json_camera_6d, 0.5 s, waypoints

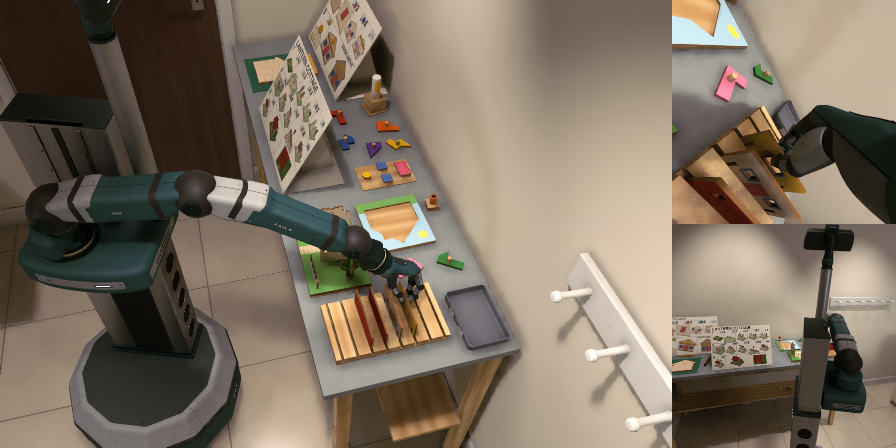R 171 179 1449, 13 85 51, 94 -27 20, 0, tips 15 39 124, 19 53 125, 4 53 125. Base. Camera 2072, 1 -65 -76
{"arm": {"position": [0.171, 0.179, 1.449], "rotation": [-0.304, -0.459, 0.835, 0.944, -0.265, 0.198], "gripper": 0.000, "thumb": [0.015, 0.039, 0.124], "index": [0.019, 0.053, 0.125], "middle": [0.004, 0.053, 0.125]}, "base": [0.000, 0.000, 0.000]}

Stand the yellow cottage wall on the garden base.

{"arm": {"position": [0.171, 0.163, 1.431], "rotation": [-0.301, -0.456, 0.838, 0.944, -0.270, 0.191], "gripper": 0.001, "thumb": [0.020, 0.072, 0.106], "index": [0.019, 0.031, 0.114], "middle": [0.005, 0.043, 0.119]}, "base": [0.000, 0.000, 0.000]}
